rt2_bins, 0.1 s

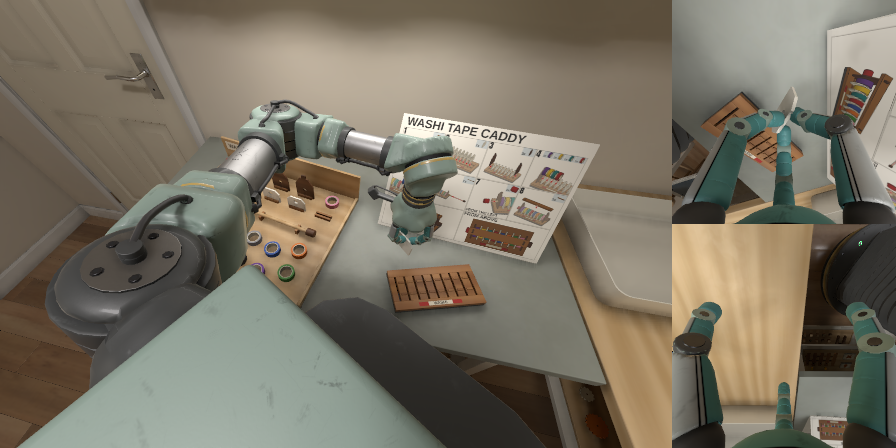R 303 -470 150, 0 0 -100, 0 100 0, 142, tips 0 -82 147, 71 41 147, -71 41 147. L 455 163 94, 11 1 -99, 75 66 9, 10, tips 0 15 147, 6 -4 145, -14 -8 147. Base. Head 42 52. Camera 81 49 593, 46 41 -78, 66 -75 0

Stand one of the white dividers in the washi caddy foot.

0 128 128 128 128 128 128 0 128 128 128 128 128 128 128 128 128 131 109 128 129 128 115 255 128 128 128 128 128 128 128 128 128 128 128 128 128 128
